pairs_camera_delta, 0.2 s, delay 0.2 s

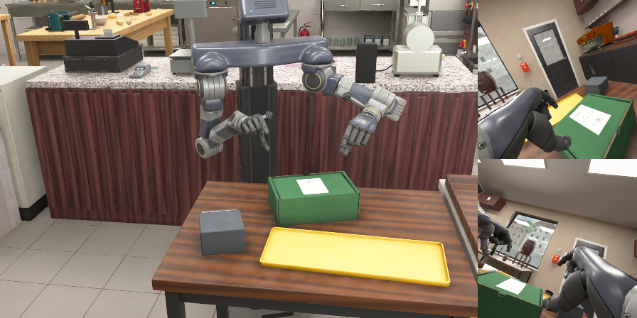R 91 -66 1701, 39 71 -59, -6 -62 -79, 47, tips 15 4 125, 15 89 126, 6 44 74, -10 40 66, -22 39 60. L 324 -26 1575, -42 90 6, 35 10 93, 41, tips 15 -8 125, 15 -85 125, 6 -44 75, -10 -40 66, -22 -39 60. Base. Camera 775, -4 -92 -38

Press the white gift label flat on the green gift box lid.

done
